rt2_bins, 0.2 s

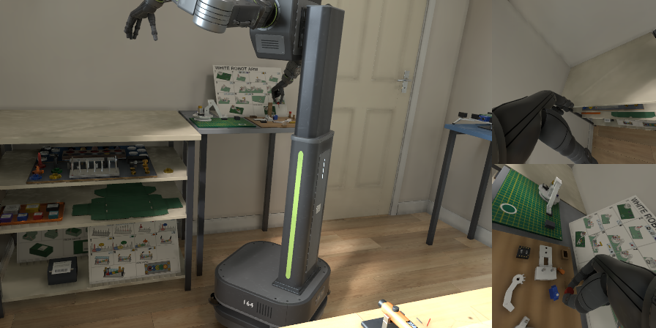R 287 -507 904, -11 -9 -99, 98 13 -12, 3, tips 13 27 104, 14 49 105, 6 38 53, -9 35 47, -18 35 43. L 380 401 1196, 0 0 -100, -100 0 0, 81, tips 13 10 103, 18 -89 104, 3 -90 105, -11 -90 102, -24 -88 86. Base. Camera -635 1472 1205, 46 -84 -29, -86 -50 6

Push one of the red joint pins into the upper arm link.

0 146 158 127 101 134 156 255 128 128 128 128 128 128 128 128 128 128 128 128 128 128 128 128 128 128 128 128 128 0 128 128 128 128 128 128 128 128 128 128 128 128 128 128 128 128 128 128
